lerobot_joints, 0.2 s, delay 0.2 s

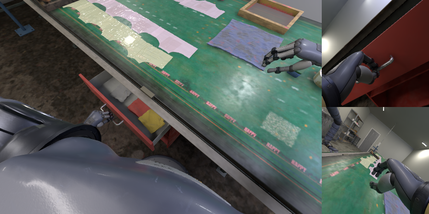R joints 66 54 -60 78 141 -68 -75, 566 -197 1012, 6 57 -82, 8 82 57, 21, tips 15 29 124, 23 65 125, 6 65 125, -10 40 66, -21 39 60. L joints 5 73 -93 84 73 72 -11, 280 404 651, 61 -23 -76, -71 26 -65, 0, tips 15 -39 122, 22 -52 124, 6 -51 123, -10 -43 56, -22 -42 51. Torso joints 656. Base. Head 22 62. Camera 110 26 1348, 43 18 -88, 38 -93 0
{"right_j1.pos": 65.7, "right_j2.pos": 53.8, "right_j3.pos": -59.6, "right_j4.pos": 78.3, "right_j5.pos": 141.5, "right_j6.pos": -68.4, "right_j7.pos": -74.7, "right_grip.pos": 22, "right_thumb_x.pos": 15.1, "right_thumb_y.pos": 28.8, "right_thumb_z.pos": 124.0, "right_index_x.pos": 23.4, "right_index_y.pos": 64.5, "right_index_z.pos": 125.2, "right_middle_x.pos": 6.0, "right_middle_y.pos": 64.6, "right_middle_z.pos": 124.8, "right_ring_x.pos": -10.0, "right_ring_y.pos": 39.8, "right_ring_z.pos": 66.1, "right_little_x.pos": -21.4, "right_little_y.pos": 38.8, "right_little_z.pos": 59.8, "left_j1.pos": 5.2, "left_j2.pos": 72.6, "left_j3.pos": -93.0, "left_j4.pos": 84.5, "left_j5.pos": 73.5, "left_j6.pos": 71.8, "left_j7.pos": -10.8, "left_grip.pos": 0, "left_thumb_x.pos": 15.1, "left_thumb_y.pos": -39.3, "left_thumb_z.pos": 122.5, "left_index_x.pos": 22.4, "left_index_y.pos": -51.7, "left_index_z.pos": 124.3, "left_middle_x.pos": 6.4, "left_middle_y.pos": -51.3, "left_middle_z.pos": 123.2, "left_ring_x.pos": -10.5, "left_ring_y.pos": -42.9, "left_ring_z.pos": 56.0, "left_little_x.pos": -22.0, "left_little_y.pos": -41.5, "left_little_z.pos": 50.8, "t1.pos": 655.7, "forward.pos": 0.0, "left.pos": 0.0, "turn_left.pos": 0.0, "pan.pos": 22.1, "tilt.pos": 62.0}

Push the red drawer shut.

{"right_j1.pos": 65.5, "right_j2.pos": 54.0, "right_j3.pos": -59.5, "right_j4.pos": 78.3, "right_j5.pos": 141.6, "right_j6.pos": -68.5, "right_j7.pos": -74.9, "right_grip.pos": 22, "right_thumb_x.pos": 15.2, "right_thumb_y.pos": 28.4, "right_thumb_z.pos": 124.0, "right_index_x.pos": 23.3, "right_index_y.pos": 64.6, "right_index_z.pos": 125.2, "right_middle_x.pos": 5.9, "right_middle_y.pos": 64.5, "right_middle_z.pos": 124.8, "right_ring_x.pos": -10.0, "right_ring_y.pos": 39.7, "right_ring_z.pos": 66.1, "right_little_x.pos": -20.8, "right_little_y.pos": 38.9, "right_little_z.pos": 59.2, "left_j1.pos": 7.3, "left_j2.pos": 72.4, "left_j3.pos": -91.3, "left_j4.pos": 85.8, "left_j5.pos": 73.7, "left_j6.pos": 69.0, "left_j7.pos": -11.2, "left_grip.pos": 0, "left_thumb_x.pos": 18.9, "left_thumb_y.pos": -68.3, "left_thumb_z.pos": 107.1, "left_index_x.pos": 20.5, "left_index_y.pos": -41.2, "left_index_z.pos": 119.8, "left_middle_x.pos": 5.7, "left_middle_y.pos": -45.2, "left_middle_z.pos": 119.9, "left_ring_x.pos": -10.2, "left_ring_y.pos": -42.7, "left_ring_z.pos": 55.8, "left_little_x.pos": -21.6, "left_little_y.pos": -41.5, "left_little_z.pos": 50.8, "t1.pos": 656.1, "forward.pos": 0.0, "left.pos": 0.0, "turn_left.pos": 0.0, "pan.pos": 22.2, "tilt.pos": 62.0}
